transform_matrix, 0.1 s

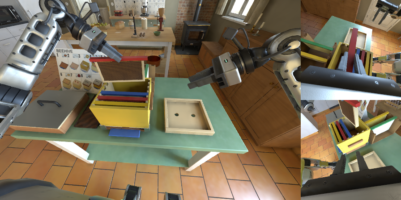R 435 -90 300, 13 75 -64, 99 -17 0, 32. L 507 207 339, 15 -73 -67, -98 -20 -1, 19. Base. Head 9 46. Camera 120 13 513, 69 11 -72, 15 -99 0
right matrix: 0.113 0.985 0.130 0.435 0.634 -0.172 0.754 -0.090 0.765 -0.003 -0.644 0.300; gripper: 0.032
left matrix: 0.129 -0.980 0.153 0.507 -0.653 -0.200 -0.730 0.207 0.746 -0.006 -0.666 0.339; gripper: 0.019
base: 0.000 0.000 0.000
head: 0.156 0.802

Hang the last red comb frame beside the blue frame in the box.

left matrix: 0.074 -0.994 0.084 0.495 -0.662 -0.112 -0.741 0.201 0.746 -0.001 -0.666 0.327; gripper: 0.000
head: 0.153 0.802
